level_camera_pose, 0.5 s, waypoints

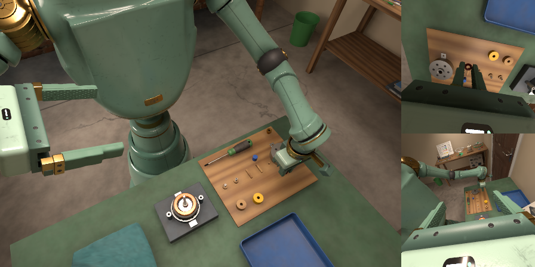R -146 285 226, 79 41 46, 50 3 -87, 110. L 265 693 347, 1 100 1, -90 2 -44, 17. Base. Camera 820, 0 82 57, 100 0 0
R464571306579541546550503413110 L566673337501600501410502456017 B500500500

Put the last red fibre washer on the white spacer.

R463571306 L519665325501600501401501483011
